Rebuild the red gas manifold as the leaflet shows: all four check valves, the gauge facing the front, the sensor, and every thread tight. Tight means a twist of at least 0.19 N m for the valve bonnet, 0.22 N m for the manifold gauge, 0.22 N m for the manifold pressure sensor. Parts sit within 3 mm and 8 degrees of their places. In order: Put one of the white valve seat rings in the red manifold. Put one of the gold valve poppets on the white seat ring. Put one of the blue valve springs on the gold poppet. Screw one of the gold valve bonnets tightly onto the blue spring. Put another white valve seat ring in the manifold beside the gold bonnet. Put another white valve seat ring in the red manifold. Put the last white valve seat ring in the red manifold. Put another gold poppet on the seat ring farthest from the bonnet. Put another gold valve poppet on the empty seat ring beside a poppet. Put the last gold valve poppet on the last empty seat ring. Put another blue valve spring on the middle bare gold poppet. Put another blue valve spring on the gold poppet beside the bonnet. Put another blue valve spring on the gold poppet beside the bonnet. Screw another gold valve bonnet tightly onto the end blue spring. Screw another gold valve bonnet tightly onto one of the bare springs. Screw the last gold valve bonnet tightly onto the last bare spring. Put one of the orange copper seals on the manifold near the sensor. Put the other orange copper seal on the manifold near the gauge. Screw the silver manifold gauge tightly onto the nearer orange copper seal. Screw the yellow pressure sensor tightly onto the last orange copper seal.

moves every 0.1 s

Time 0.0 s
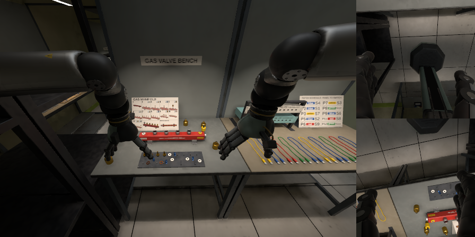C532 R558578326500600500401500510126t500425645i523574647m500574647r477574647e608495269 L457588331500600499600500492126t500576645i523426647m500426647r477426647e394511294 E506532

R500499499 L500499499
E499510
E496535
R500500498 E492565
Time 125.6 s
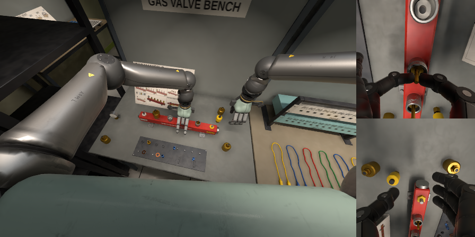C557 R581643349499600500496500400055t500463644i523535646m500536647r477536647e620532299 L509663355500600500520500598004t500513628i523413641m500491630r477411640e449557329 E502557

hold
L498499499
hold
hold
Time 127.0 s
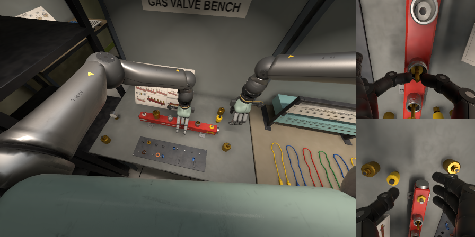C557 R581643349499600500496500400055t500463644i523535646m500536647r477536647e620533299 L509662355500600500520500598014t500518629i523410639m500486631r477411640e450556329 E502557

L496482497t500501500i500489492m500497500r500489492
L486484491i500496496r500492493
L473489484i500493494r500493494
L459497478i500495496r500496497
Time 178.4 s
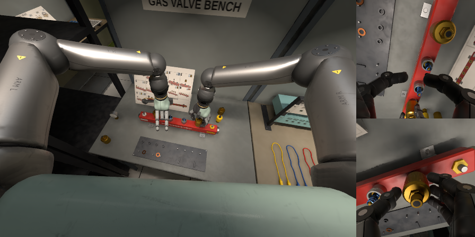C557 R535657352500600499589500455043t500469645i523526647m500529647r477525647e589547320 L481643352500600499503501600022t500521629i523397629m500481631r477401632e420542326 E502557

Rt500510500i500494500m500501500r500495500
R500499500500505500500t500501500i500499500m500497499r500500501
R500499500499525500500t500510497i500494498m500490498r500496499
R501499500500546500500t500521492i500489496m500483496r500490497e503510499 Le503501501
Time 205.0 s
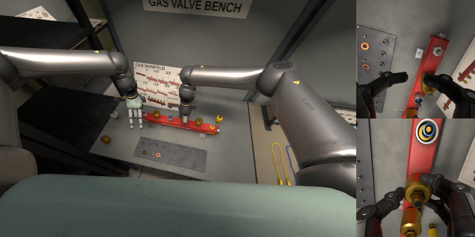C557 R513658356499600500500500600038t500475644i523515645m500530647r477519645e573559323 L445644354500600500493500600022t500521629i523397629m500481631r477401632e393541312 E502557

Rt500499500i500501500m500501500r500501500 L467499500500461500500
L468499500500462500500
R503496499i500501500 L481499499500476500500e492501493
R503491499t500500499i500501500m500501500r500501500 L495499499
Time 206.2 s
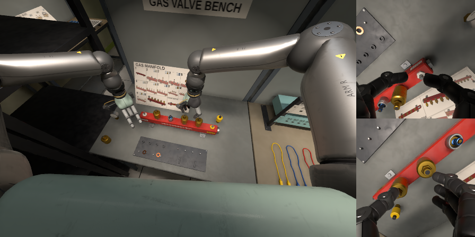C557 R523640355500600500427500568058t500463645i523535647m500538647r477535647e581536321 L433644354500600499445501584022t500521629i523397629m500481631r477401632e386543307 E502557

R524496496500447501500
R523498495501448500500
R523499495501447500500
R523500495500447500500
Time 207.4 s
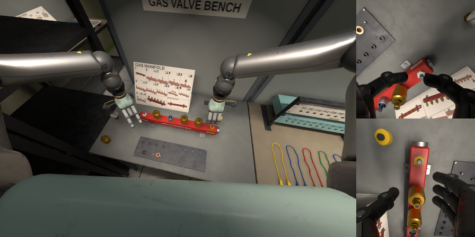C557 R550644351499600499495499400056t500463645i523536647m500536647r477536647e600531313 L432644354500600500445500584022t500521629i523397629m500481631r477401632e386543307 E502557

hold
R499499499500500500500
hold
hold
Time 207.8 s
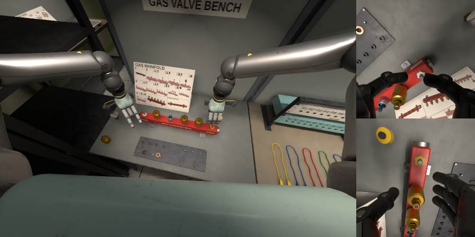C557 R550644351499600499496499400056t500463645i523536647m500536647r477536647e601531313 L432644354500600500445500584022t500521629i523397629m500481631r477401632e386543307 E502557

R501499498
hold
L501498498
hold
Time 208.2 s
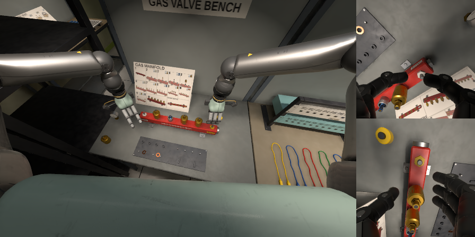C557 R550644350499600499496499400056t500463645i523536647m500536647r477536647e601531313 L433643354500600500445500584022t500521629i523397629m500481631r477401632e386543307 E502557

hold
hold
B499495500
B496483500
B493470500
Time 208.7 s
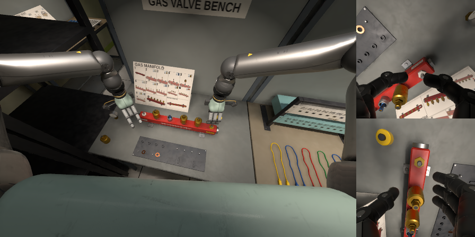C557 R551643350500600499496499400056t500463645i523536647m500536647r477536647e603531312 L433644354501600499445501584022t500521629i523397629m500481631r477401632e388542306 E503557

B491462500
B492464499
B495477499
hold
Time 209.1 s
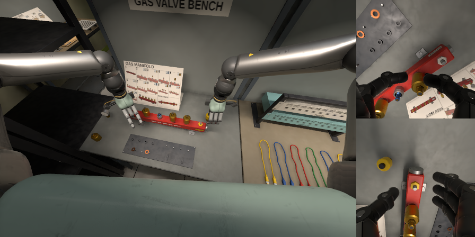C557 R549644351498600500496500400056t500463645i523536647m500536647r477536647e597531314 L431642355499600500445499584022t500521629i523397629m500481631r477401632e382543308 E502557

hold
hold
hold
hold
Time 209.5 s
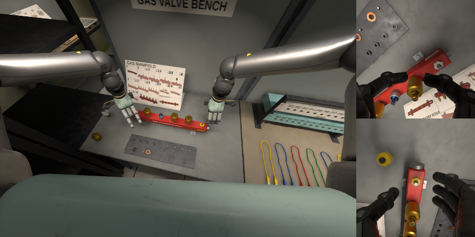C557 R551643350500600499496499400056t500463645i523536647m500536647r477536647e603531312 L433644354501600499445501583022t500521629i523397629m500481631r477401632e389543306 E503557

hold
hold
hold
hold
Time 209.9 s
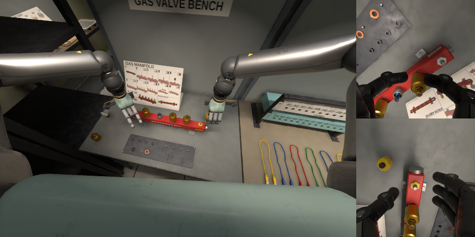C557 R550644351499600500496500400056t500463645i523536647m500536647r477536647e599531313 L432643354500600500445500584022t500521629i523397629m500481631r477401632e385543307 E502557

hold
Lt500501502i500501501m500498501r500499499
Lt500511510i500507506m500488509r500504503
Lt500529517i500517512m500469516r500514509
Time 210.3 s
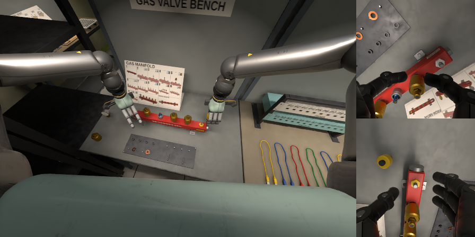C557 R550643350499600499496499400056t500463645i523536647m500536647r477536647e601531313 L433644354500600499445501584028t500523632i523399630m500478634r477403634e386543307 E502557

Lt500542516i500523515m500454514r500520512
Lt500540508i500522512m500459506r500516508
Lt500527501r500508503
L500499499t500517497m500490498r500501499
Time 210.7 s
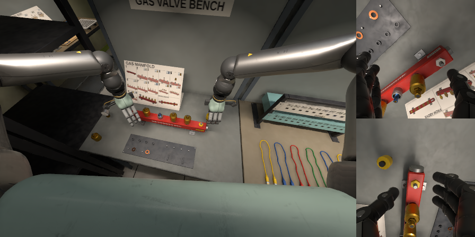C557 R550643350499600499496499400056t500463645i523536647m500536647r477536647e601531313 L433643354500600500445500584121t500568647i523424646m500429648r477428649e386543307 E502557

Lr500497497
hold
L496499497t500498499i500503500m500503499r500501497
L485499494t500494500i500507500m500506500r500505499
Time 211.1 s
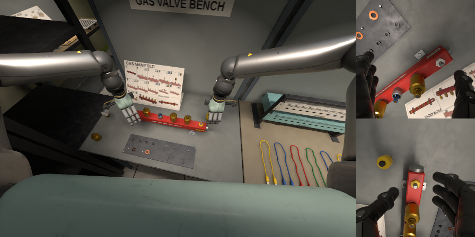C557 R550644350499600499496499400056t500463645i523536647m500536647r477536647e600531313 L432643354500600500445500584126t500574645i523427647m500427647r477428647e385543306 E502557

L472500490t500491500i500509500m500509500r500509500
L460502487t500490500i500510500m500510500r500510500
L452505485t500491499i500510499m500510499r500510499
L448507483t500493499i500510499m500510499r500510499
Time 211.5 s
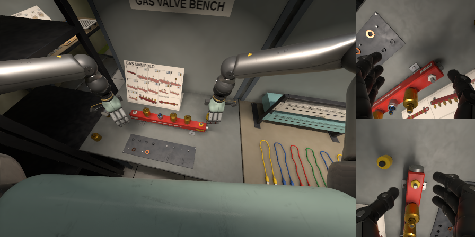C557 R550643350499600499496499400056t500463645i523536647m500536647r477536647e601531313 L416645349500600500445500584105t500563646i523440647m500440647r477440647e376544296 E502557

L447509483t500494500i500510500m500510500r500510500
L448511484t500494500i500511500m500510500r500510500e481505471
L449515484t500493500i500511500m500511500r500511500e485506474
L451518484t500492500i500512500m500512500r500511500e488507477
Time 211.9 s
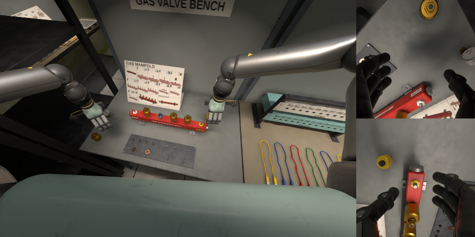C557 R550643351499600499496499400056t500463645i523536647m500536647r477536647e601531313 L393650342501600499445501584086t500556645i523453646m500452646r477452647e367547282 E502557

L454521485t500491499i500511500m500512500r500511500e490508482
L455525486t500490499i500505500m500505500r500505500
L461527487t500490500i500504500m500504500r500505500
L471524490t500490500
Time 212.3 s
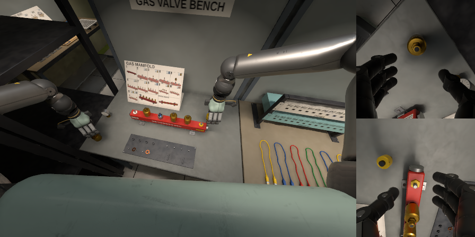C557 R550644351499600500496499400056t500463645i523536647m500536647r477536647e601531313 L373662336501600499445501584067t500546645i523462646m500462646r477462647e363551275 E502557

L482517493t500501500i500501500m500501500r500501500
L493507496t500498500i500504500m500504500r500504500
Lt500498500i500501500m500501500r500501500
Lt500495500
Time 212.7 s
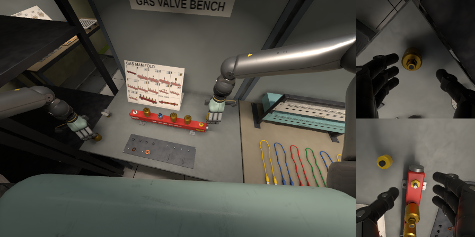C557 R551644351499600499496499400056t500463645i523536647m500536647r477536647e601531313 L368666334500600499445501584061t500543645i523464646m500465646r477465647e363553274 E502557

Lt500495500
Lt500498500i500501500m500501500r500501500
Lt500496500i500502500m500502500r500502500
L501499500t500499500i500500501m500499500r500499500
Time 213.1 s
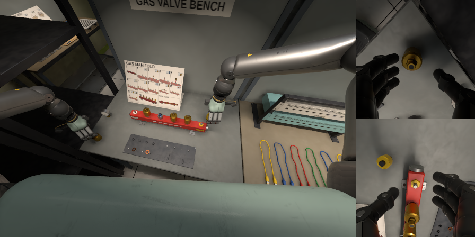C557 R550644351499600499496499400056t500463645i523536647m500536647r477536647e601531313 L368666334500600499445501584056t500539645i523465647m500465646r477465647e363552274 E502557

Lt500498500i500499500m500499500r500499500
hold
hold
L503502495
L505506492
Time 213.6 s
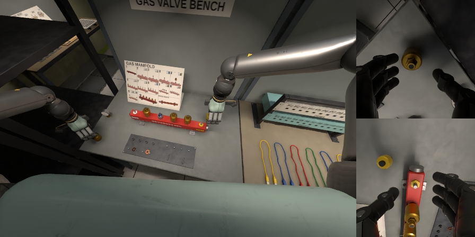C557 R550644351499600499496499400056t500463645i523536647m500536647r477536647e601531313 L368667334500600499445501584056t500538645i523464647m500464646r477464647e363553274 E502557

L504512493
L503517495
L502518498
L501517499
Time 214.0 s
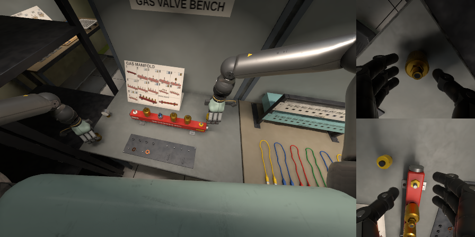C557 R550644351499600500496499400056t500463645i523536647m500536647r477536647e601531313 L369674332500600499445501584056t500538645i523464647m500464646r477464647e364555276 E502557

L501513499
L501509499
L501503499501500500500
hold
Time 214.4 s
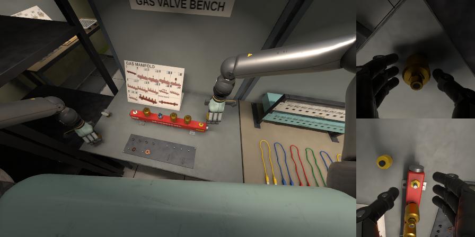C557 R550644351499600499496499400056t500463645i523536647m500536647r477536647e601531313 L369679332500600499445501584056t500538645i523464647m500464646r477464647e365557277 E502557

hold
hold
Lt500498500i500502500m500502500r500502500
L501499499500499500500t500495500i500505500m500505500r500506500
Lt500491500i500509500m500508500r500509500
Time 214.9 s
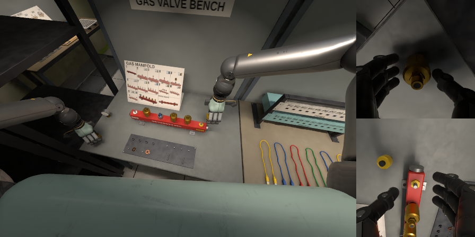C557 R550644351499600499496499400056t500463645i523536647m500536647r477536647e601531313 L369679332500600500445500583053t500536645i523466647m500466646r477466647e365557277 E502557

L501499498500501500500t500489500i500511500m500510500r500511500
Lt500489500i500510500m500510500r500506500
L501498499500499500500t500501500i500505500m500505500r500506500
L501498499500499500500t500494498m500503499r500503499
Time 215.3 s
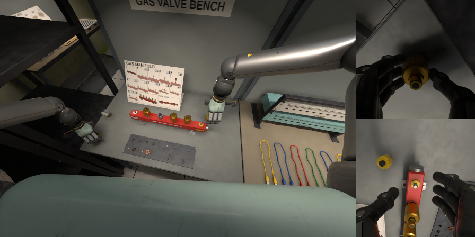C557 R550644351499600499496499400056t500463645i523536647m500536647r477536647e601531313 L369679332500600499445501583040t500530646i523477647m500472647r477476647e365557277 E502557

Lt500482494i500506498m500509497r500508497
Lt500470489i500512496m500515496r500513496
Lt500470487i500513495m500519494r500513495
L501495498t500472488i500512496m500525493r500512496
